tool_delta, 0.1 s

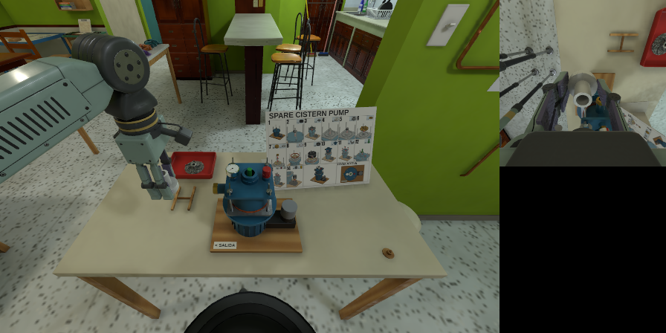R -191 324 294, 0 100 0, 0 0 100, 48. Base. Head 0 43. Camera 594, 0 68 73, 100 0 0

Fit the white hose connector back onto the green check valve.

R440518485500499500489 B500500500
